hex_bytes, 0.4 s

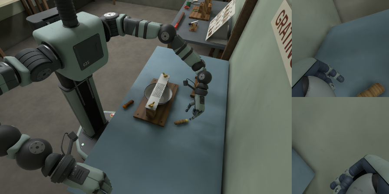R -98 489 103, 39 91 -14, 86 -41 -31, 0, tips 18 37 67, 15 40 105, 5 37 63, -8 34 56. L 234 679 481, -41 91 -9, -23 -1 97, 25, tips 13 -13 105, 13 -65 105, 6 -36 62, -8 -34 55. Base. Camera 751, 1 75 66, 100 -1 0

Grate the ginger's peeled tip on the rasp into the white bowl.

800800800800800800FFF8008008008008008008008008008008008007AB8099437EE7FD816AFD800800800800800800800800800800800800800800800
